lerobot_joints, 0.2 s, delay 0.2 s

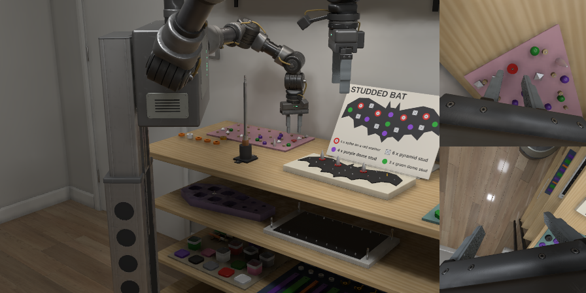R joints -27 142 34 98 -77 44 131, 477 -416 450, 0 0 -100, 0 100 0, 110. L joints 97 67 -129 82 -58 7 -152, 448 596 63, 0 0 -100, -98 -20 0, 35. Torso joints 781. Base. Camera 286 -1647 679, -6 95 -29, 100 6 -2
{"right_j1.pos": -26.7, "right_j2.pos": 142.2, "right_j3.pos": 33.7, "right_j4.pos": 97.7, "right_j5.pos": -76.9, "right_j6.pos": 43.6, "right_j7.pos": 130.8, "right_grip.pos": 100, "left_j1.pos": 96.9, "left_j2.pos": 66.7, "left_j3.pos": -129.1, "left_j4.pos": 81.8, "left_j5.pos": -57.7, "left_j6.pos": 7.2, "left_j7.pos": -152.2, "left_grip.pos": 31, "t1.pos": 780.9, "forward.pos": 0.0, "left.pos": 0.0, "turn_left.pos": 0.0}

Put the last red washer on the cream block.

{"right_j1.pos": -26.8, "right_j2.pos": 142.3, "right_j3.pos": 33.8, "right_j4.pos": 97.6, "right_j5.pos": -76.9, "right_j6.pos": 43.7, "right_j7.pos": 130.8, "right_grip.pos": 100, "left_j1.pos": 95.4, "left_j2.pos": 66.0, "left_j3.pos": -129.0, "left_j4.pos": 80.9, "left_j5.pos": -56.4, "left_j6.pos": 7.3, "left_j7.pos": -152.1, "left_grip.pos": 31, "t1.pos": 780.8, "forward.pos": 0.0, "left.pos": 0.0, "turn_left.pos": 0.0}
